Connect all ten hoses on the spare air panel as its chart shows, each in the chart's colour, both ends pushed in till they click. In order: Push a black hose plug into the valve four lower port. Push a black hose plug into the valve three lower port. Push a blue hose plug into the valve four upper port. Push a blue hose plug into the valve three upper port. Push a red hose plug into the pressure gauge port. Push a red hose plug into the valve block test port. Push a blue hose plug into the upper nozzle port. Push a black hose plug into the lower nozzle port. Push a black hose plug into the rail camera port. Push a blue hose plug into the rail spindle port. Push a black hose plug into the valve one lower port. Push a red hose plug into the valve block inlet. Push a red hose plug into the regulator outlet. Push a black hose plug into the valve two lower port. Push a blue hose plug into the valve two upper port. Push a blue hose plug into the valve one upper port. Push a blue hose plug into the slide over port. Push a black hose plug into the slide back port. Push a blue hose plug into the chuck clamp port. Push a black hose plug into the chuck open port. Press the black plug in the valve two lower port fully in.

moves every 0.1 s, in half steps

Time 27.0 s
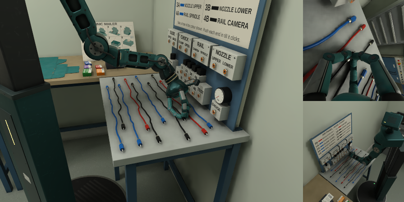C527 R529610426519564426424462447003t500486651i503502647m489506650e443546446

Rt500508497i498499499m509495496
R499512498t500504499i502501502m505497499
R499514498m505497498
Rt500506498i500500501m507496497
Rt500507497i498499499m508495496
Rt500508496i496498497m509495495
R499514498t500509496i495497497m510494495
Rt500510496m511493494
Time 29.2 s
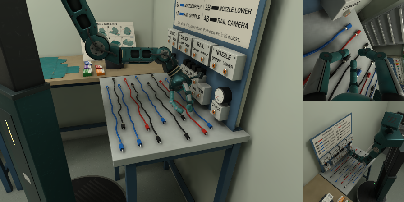C527 R532602427519565426424462447027t500478653i519511652m481511653e444546446

hold
R490516497
R479530496
R481536494
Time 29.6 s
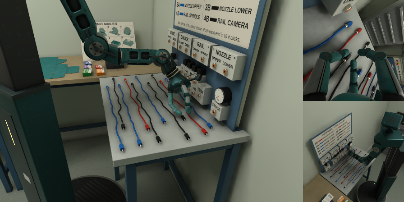C527 R530605426519564426424462447027t500478653i519511652m481511653e443547446

R492528499t500504500i498499500m503498500
R497520500t500506500i496498500m505497500
R501512502t500506500i496498500
R503508500i496497500m504498500
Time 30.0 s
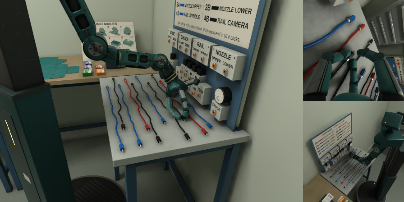C527 R529609426519564426424462447018t500483653i516509653m485509653e443547446

R502508499t500506497i493496497m507496497
R502508499t500501500i498499500m502499500
R502508499
R502510499
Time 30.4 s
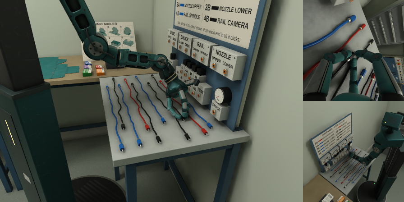C527 R529610426519564426424462447013t500485653i513507652m487508653e443546446

R502512499i499499501
R502514499i496498500m500500499
Ri495497500
Ri495497500
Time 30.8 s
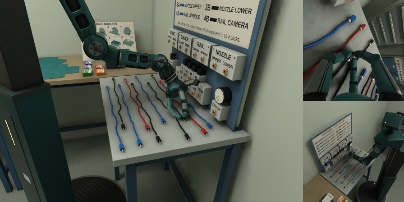C527 R529610426520564426424462447010t500486653i509505653m486508652e444546446

R502514499i495497500m499501501
Ri495497500
Ri495497500
Rt500506497i492495495m506496497
Rt500508497i491495493m508495496
Rt500507497i492495494m507496497
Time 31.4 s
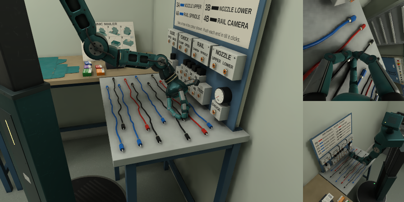C527 R529610426519564426424462447006t500487652i505503653m487508652e444546446

R500510500t500503498i496498496m504498498
R500506500t500498500i504503499m501500500
Rt500495500i510506500m498501501
Rt500499500i508505501m500500501
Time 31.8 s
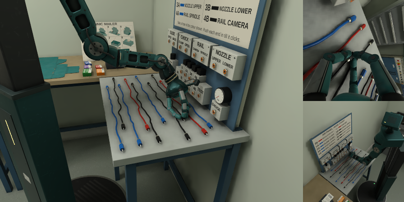C527 R529610426519564426424461447010t500485652i509505652m487508652e443546446

hold
Ri499499499
Rt500505498i491495496m506496497
R502508499t500509495i486492493m511493493
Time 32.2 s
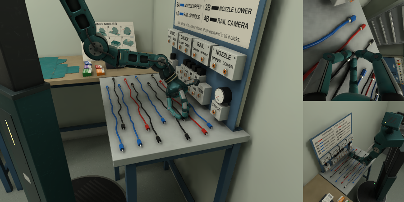C527 R529610426519564426424462447011t500485652i510506651m487507652e443546446

R502510499t500509496m512493493
Rt500511495i490494494m514492492
R500512500t500513493i489494492m517490489
Rt500509495i494497496m512493493
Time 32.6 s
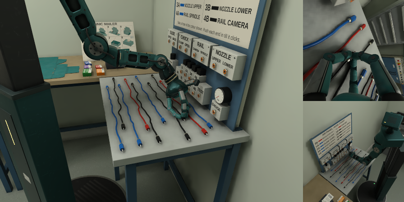C527 R529610426519564426424462447003t500487651i503502648m489507651e443546446

R500514500t500505498i499500500m507496497
Rt500503499i501501501m505497498
Rm505497498
Rt500504498
Rt500505498i499499500m507496497
Rt500506497i498499499m508496496
Ri497498499
R502510499t500504498i501500500m505497497
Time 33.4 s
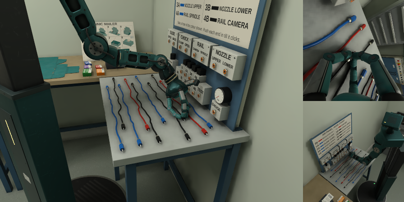C527 R529610426520564426424462447005t500486651i504502649m488507651e444546446

R500506500t500499500i507504503m500500499
R500504500t500496501i511507504m496502501
Rt500499501i505503503m498501501
R500506500t500504499i496498499m503498499
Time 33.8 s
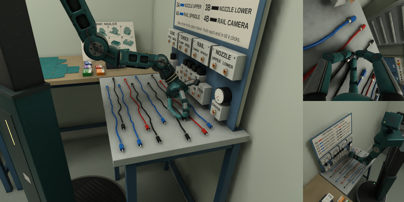C527 R529610426519564426424462447012t500484652i512507652m488507651e443546446

R497508500t500509496i487492493m510494495
Rt500514493i482489488m517490490
Rt500511494i489494493m514492492
R500508500t500508496i496498498m509495495
R500510500t500503499i501501502m504498499
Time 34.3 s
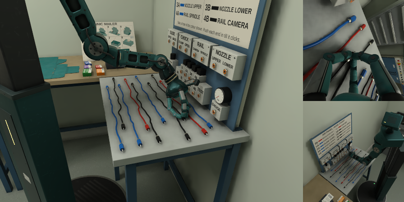C527 R529610426520564426424462447003t500486651i503502647m489506650e443546446

R500512500
R500514500
Rt500505498i499499499m505497497
Rt500506498i497498499m507496497
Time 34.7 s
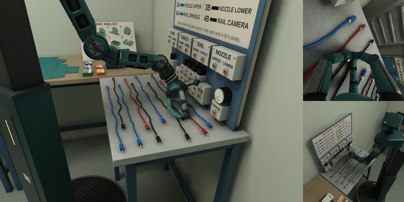C527 R529610426520564426424462447004t500486652i504502649m489506651e444546446

Rt500507497i496498498m508496496
Ri495497497m509495496
Rt500509496i494496496m510494495
Ri493496495m511494494
hold
R499512498t500506497i497498498m507496496
R499508498t500504498i499500500m505497498
R497498500
R496486498503498500500t500505498i498499499m506496497
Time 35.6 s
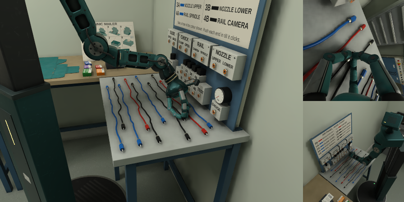C527 R529610426519564426424462447004t500486652i504502649m489506651e443547446

R492476499503484498500t500507497i497498498m508496496
R487470500505472496500t500507497i496498498m509495496
R480468500505464496500t500508496i495497497m510494494
R478466501506464498500t500509496i495497497m511494494
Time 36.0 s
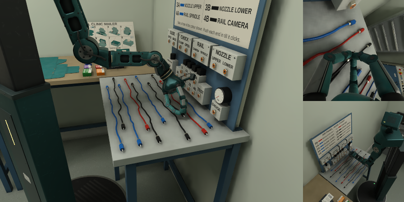C527 R527604427533566433434465434002t500487651i502501648m489506651e432550443

R474468502506464498500i494497496m512493493
R472470503505464496500t500509496i493496496m513492493
R467470502505462496500t500510495i492496495m514492492
R464470505506462498500t500511494i492495494m515491490
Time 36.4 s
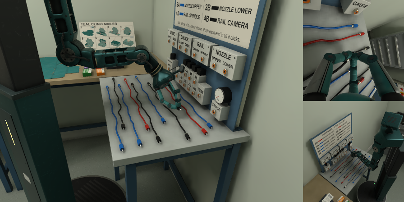C527 R522598428550568447453469417000t500488651i501501648m489506652e418551440

R462470506506464498500t500512494i491495493m517490489
R464470509505464496500t500513493i490494492
R471470514505464496500t500514493i489494492m519489488
R477470520506464498500i488493492m520489487
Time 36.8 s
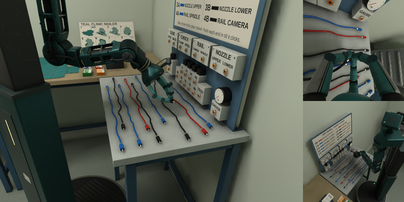C527 R514591430563569465476474406000t500488651i501500647m490506652e408551441

R490472527506464498500t500515492i487493491m521488486
R504476532508462497500t500516491i486492489m522488484
R515482534508462497500i486492488m523487483
R522488536506464498500t500517490i485491487m524487482
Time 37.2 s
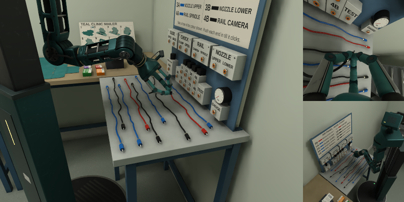C527 R514586437572568487502479402000t500489651i500500647m490506652e409551442

R525492536506464498500t500518490i484491487m525486481
R526496535506464498500t500519489i483490486m526486480
R526498535506464498500i482490485m527485479
R526502535508464497500t500520488i482489484m527485478
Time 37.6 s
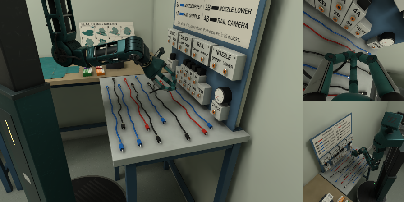C527 R520585445573567508527483405000t500489651i500500647m490506652e418551440

R526504535508464497500t500521487i481489483m528484477
R528508534506464498500
R533520538503470498500
R540532537503480498500
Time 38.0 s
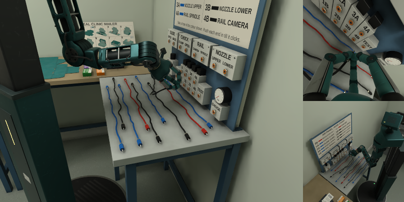C527 R526587453570565529549486414000t500489651i500500647m490506652e430550437

R543544530503490500500
R540550520t500524485i478487479m532482472
R534544512500500500500t500525484i476486478m533482471
R528532507t500526483i476486477
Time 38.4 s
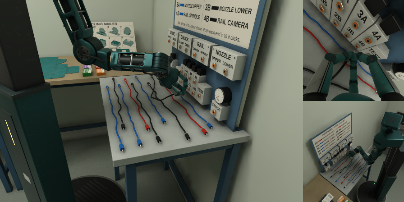C527 R534596459569564533552487416000t500489651i500500647m490506652e439548436

R518516504t500527482i475486476m534481470
R507506502t500525483i476486477m532481471
Rt500521487i481489484m528484478
hold
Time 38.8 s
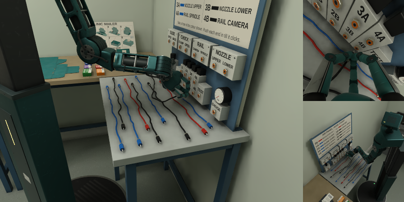C527 R537598459569564533552486416000t500489651i500500647m490506652e442547436

hold
Ri481489483
hold
hold
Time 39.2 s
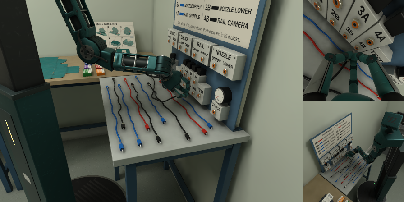C527 R537598459569564533552486416000t500489651i500500647m490506652e442547436

hold
hold
R502500499
R510500503498506507500
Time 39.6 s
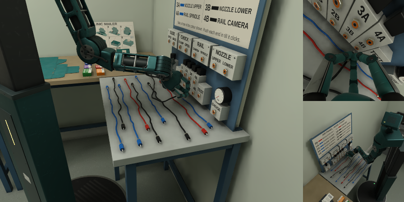C527 R537598459569564533552486416000t500489651i500500647m490506652e442547436

R519500506495512514500
R519500508497510512500
R514500505
R512500503
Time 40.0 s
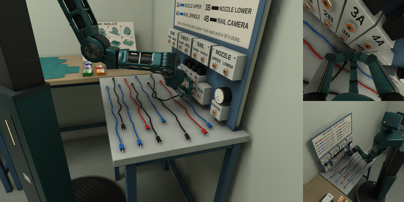C527 R540599460566570527548488413000t500489651i500500647m490506652e445546437

R512498503t500523485i480488481m529483475
R518498504t500526483i477487478m532481471
R521500504t500528480i474485473m535480466
R519498506t500530478i473484471m537479464
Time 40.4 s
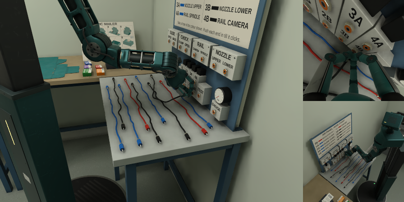C527 R541599460566570527548489413000t500489651i499500647m490506652e448545437

hold
Rt500530479i474485472
hold
R514498502t500529479i474485473m536479465
R511500502t500521486i483490484m528484476
R508500501t500504496i502501499m509495492
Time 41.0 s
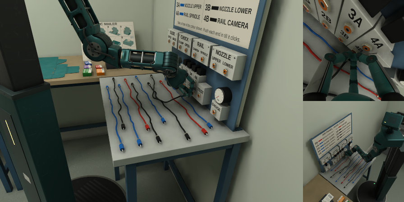C527 R541599460566570527548489413000t500489651i499499646m490506652e448545437

R506500501t500491501i518510506m494504500
Rt500490502i519511506m491505501
R500502500m491505502
R498500501502500496500i511506503m495503501
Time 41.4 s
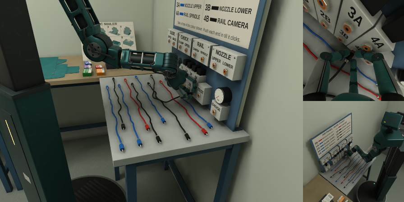C527 R541599460566570527548489413020t500479652i512507650m482510652e447545437

R497500502504500485500i510506503
R497504502504500472500i510506503
R494508502506502465500i509505503
R494508502508502464500
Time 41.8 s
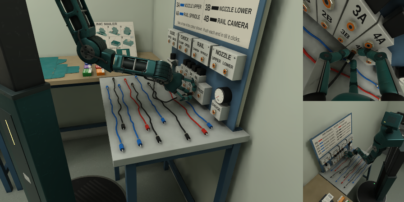C527 R541600460578555529544484412028t500479652i521512653m481511652e441547437

R491508502508502464500
R493510500508502464500
R493512500506502465500i498499500
R493510500506502465500i496498499
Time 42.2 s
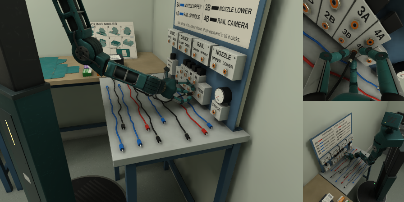C527 R540601461590532530538478410029t500479652i522513654m481511652e437548437

R493510500506502465500i496497499
R494510499508502467500
R496506498504502479500
R499500498501500492500
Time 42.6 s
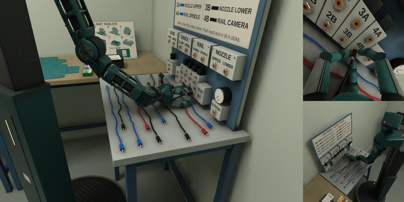C527 R539602461594513530532475409027t500479652i519511653m481511652e441547436

hold
Rt500503500i497498499m502499500
Rt500505500i495497499m504498500
Ri495497500
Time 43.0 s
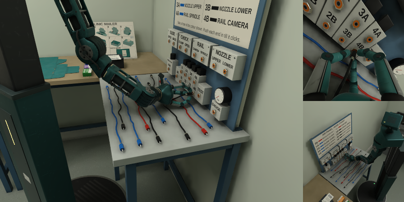C527 R539602461594513530533475409020t500482652i516509652m483510652e441547436

Rt500505500i496498500m504498500
Rt500505500i496498500m504498500
Rt500505500i495497500m504498500
Rt500505500m504498500
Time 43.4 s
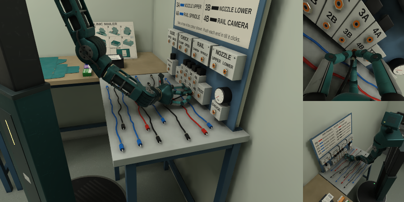C527 R539602461594513531533475409011t500487653i512507653m487508653e441547436

Rt500501499i499499499m501499499
Rt500513493i484491489m516491490
Rt500525484i470483475m530483476
Rt500532477i463478464m537478465
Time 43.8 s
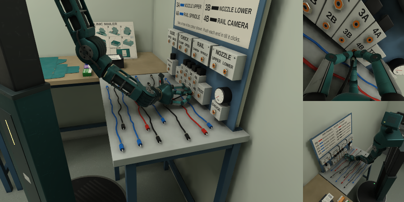C527 R539602461594513531533475409007t500489652i510506651m489506651e441547436

hold
Rm536479466
Ri464479466
Rt500530478
R498502501500502500500
R500500503500508503500
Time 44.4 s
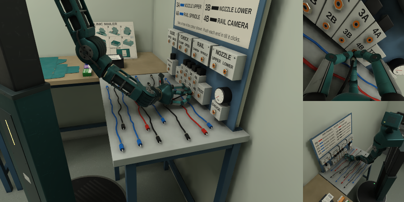C527 R539602461594513530532475409006t500490651i510506651m489506651e441547436

R504500505498514504500
R509498506498510504500
R516500505
R525500506
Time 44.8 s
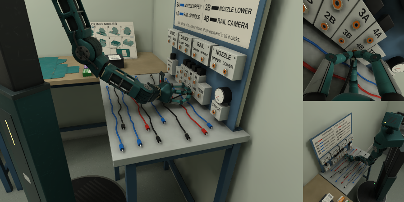C527 R539602461596515524527475407006t500490651i510506651m489506651e438548438

R530500507
R535498506
R539498508
R536500508
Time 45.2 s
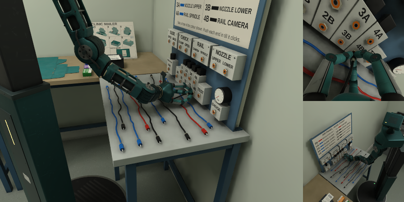C527 R541602462596515524527475407006t500490651i510506650m489506651e441547437

hold
hold
R529500506
R520500503
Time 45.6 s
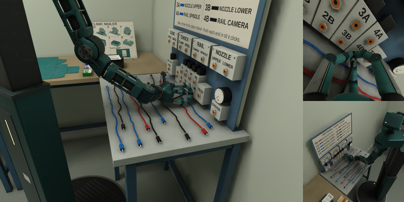C527 R541602462596515524527475407006t500490651i510506650m489506651e441547437

R508500501
R502500499
R494500499
R493500498
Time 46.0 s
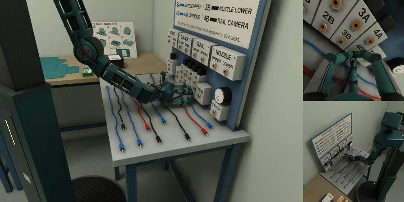C527 R540602462596515524527475407006t500490651i510506651m489506651e438548438

hold
hold
R497502500t500523485i471483476m529483477
R500500500t500508496i489494494m511494494
Rt500499500i500500501m500500501
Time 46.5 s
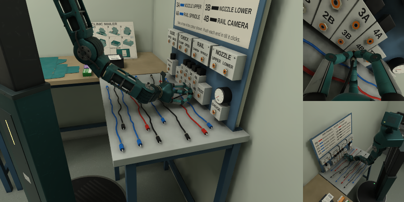C527 R540602461596515524527475407007t500489651i510506651m489506651e438548438

Rt500499500i501500500m499500500
Rt500499499i501501499m499501499
R500500500t500499499i501501499m499501499
R484494495t500494500i505503500m495503500
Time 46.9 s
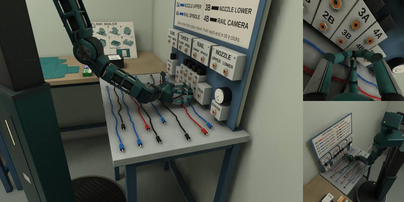C527 R540602461596515524527475407012t500486651i512507651m487508651e438548438

R463486488t500491500i508504500m493504500
R444472479t500493501i506504501m494503501
R436460475500504500500t500496501m497502501
R442456476501514504500
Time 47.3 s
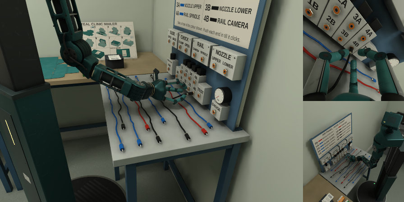C527 R530597458596516523527475407028t500478652i519511652m480511652e423551439

R456458478503526510500
R467462472502534513500t500504498i496498498m505497498
R474468462502536513500t500501500i500500501m501500500
R486480451502536513500i500500501
